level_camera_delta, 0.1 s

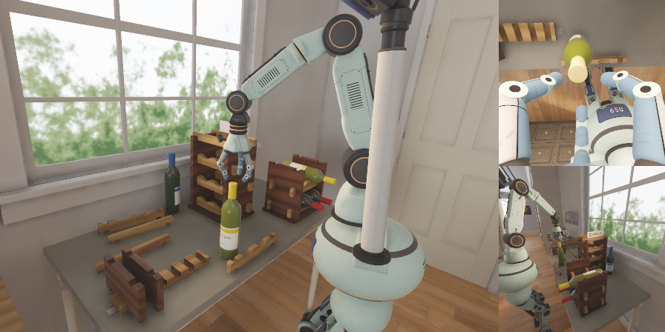R -21 328 925, 2 100 2, 95 -3 32, 58, tips 0 -37 146, 32 19 147, -32 18 147. Base. Camera 663, 2 30 95, 100 -7 0

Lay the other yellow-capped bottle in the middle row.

R492511494499500501499i500500500m500501500 B500500500
